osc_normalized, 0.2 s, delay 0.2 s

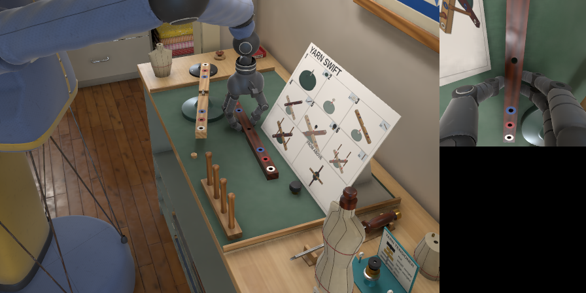R 720 58 31, 0 0 -100, -95 -32 0, 26, tips 0 -25 176, 15 24 178, -15 24 178. Camera 760 -1192 862, -8 80 -60, 100 8 -2

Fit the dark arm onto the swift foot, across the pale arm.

[0.001, 0.003, 0.096, 0.000, 0.000, 0.000, 0.85, 0.000, 0.000, 0.000, 0.000, 0.000, 0.000, 0.000, 0.000, 0.000]
